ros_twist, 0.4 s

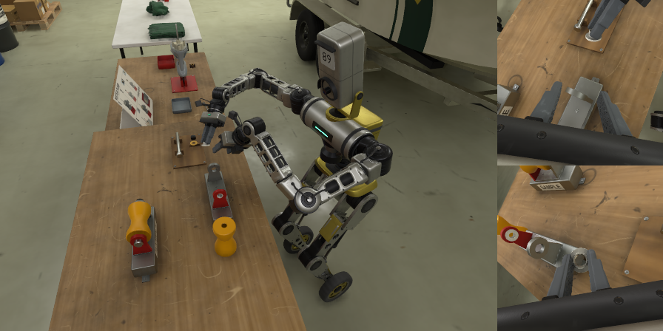R 478 -284 154, 59 48 -65, 33 -88 -35, 21. L 470 -133 207, 31 -59 -75, -92 1 -39, 52. Base. Camera 844 754 961, -36 -66 -65, -88 48 1

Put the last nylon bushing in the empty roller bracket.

right_twist: {linear: {x: -0.044, y: 0.080, z: 0.101}, angular: {x: 0.39, y: -0.25, z: 0.38}}
right_gripper: {position: 0.000}
left_twist: {linear: {x: -0.039, y: -0.126, z: 0.023}, angular: {x: -0.56, y: 0.22, z: -0.03}}
left_gripper: {position: 0.052}
cmd_vel: {linear: {x: 0.000, y: 0.000}, angular: {z: 0.000}}
